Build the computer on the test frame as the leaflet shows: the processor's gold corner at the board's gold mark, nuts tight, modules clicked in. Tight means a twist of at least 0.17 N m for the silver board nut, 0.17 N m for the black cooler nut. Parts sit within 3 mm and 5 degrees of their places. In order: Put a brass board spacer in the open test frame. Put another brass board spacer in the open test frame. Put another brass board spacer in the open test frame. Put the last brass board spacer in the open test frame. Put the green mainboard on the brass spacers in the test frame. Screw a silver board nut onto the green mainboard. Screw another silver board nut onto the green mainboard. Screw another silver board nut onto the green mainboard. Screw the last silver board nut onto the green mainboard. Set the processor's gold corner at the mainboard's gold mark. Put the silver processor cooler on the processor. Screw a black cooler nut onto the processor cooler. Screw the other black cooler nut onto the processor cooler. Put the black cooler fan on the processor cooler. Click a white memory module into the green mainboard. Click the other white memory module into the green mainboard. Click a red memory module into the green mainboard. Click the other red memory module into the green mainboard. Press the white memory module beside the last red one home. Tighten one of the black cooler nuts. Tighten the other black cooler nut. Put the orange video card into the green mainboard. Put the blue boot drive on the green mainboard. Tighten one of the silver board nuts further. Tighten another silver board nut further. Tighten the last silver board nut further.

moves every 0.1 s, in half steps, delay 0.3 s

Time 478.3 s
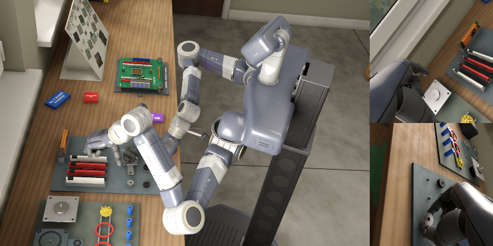C542 R517821544481598509454499411008t515530624i515563626m507544563r490541556l478541551e537758640 L468764495499600500594501465072t515513623i515394623m506457574r490460566l479461559e533763442

hold
hold
hold
hold
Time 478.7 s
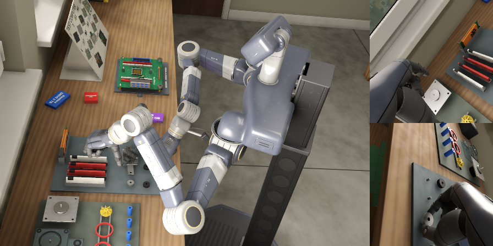C542 R517821544481598509454499411008t515530624i515563626m507544563r490543556l478542551e537758640 L468764495499600500594501465072t515513623i515394623m506457574r490460566l479461559e533763442

hold
R502472503502504499500
R502442506502510499500
R494424521500518500500t501507498i501491497e502456511
R485422539500528500500t501504499i501494498m500500501r500500501l501499501e512454521
R476438562500534500500t501505499m500500502r500499502l501499502e522458536
R469458579500534500500t501507499i501494499
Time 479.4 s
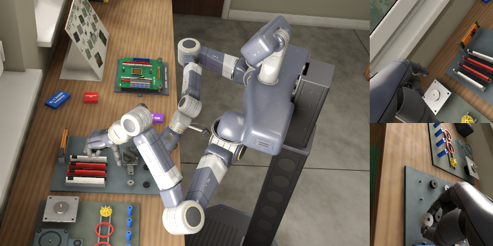C542 R516811546482598511447500415009t515530624i516563625m507544563r490543556l478542551e537752641 L468764495499600500594501465072t515513623i515394623m506457574r490460566l479461559e533763442

R462476588500534500500t501506499i500495499
R460490592500534500500m499500502r500500501l500500501
R460496592500534500500e541496550
R462500590500534500500r500500501e538492539
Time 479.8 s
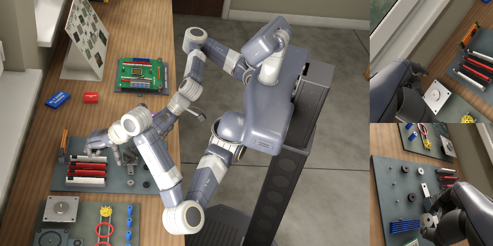C542 R509801562486598515427500432009t515529624i516563626m507544565r490542558l479541553e543746651 L468764496499600500594501465072t515513623i515394623m506457574r490460566l479461559e532764442

R462500590501534502500
R461498593503534501500
R460498592500534500500
R460500592500534500500e531496525
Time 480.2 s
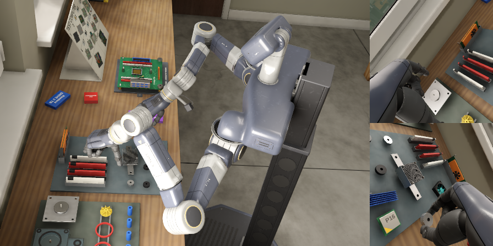C542 R500800583490598518412500453009t515529624i515563625m506544566r490542559l478541553e553745661 L468764495499600500594501465072t515513623i515394623m506457574r490460566l479461559e533764442

R463500592500534500500
R462498590501534502500
R460498592501534502500
R460498592500534500500e514498510
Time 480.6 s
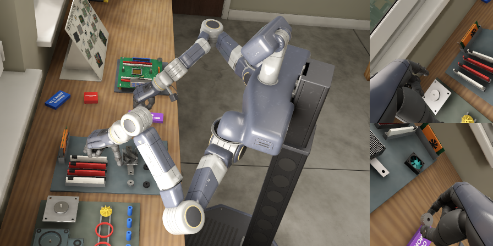C542 R491800604496598520402500478009t515529624i515563625m506544566r490542559l478541553e560745667 L468764495499600500594501465072t515513623i515394623m506457574r490460566l479461559e532764442

R463498592500534500500e508496504
R463498592501534502500e504498502
R460500592501534502500t500507498i501493498e500500500
R460500592500532500500t500506499i501494499
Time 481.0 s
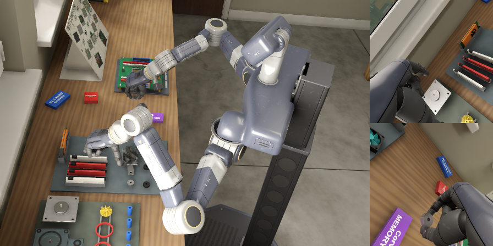C542 R482800624501598520400500505009t515529624i515563625m506544566r490542559l478541553e563745670 L468764496499600500594501465072t515513623i515394623m506457574r490460566l479461559e533764442

R462498590500532500500
R462500590501534502500
R464508587503534501500t501507498i501492498
R469518579502530499500t501508498i501491497m500500499e473506482
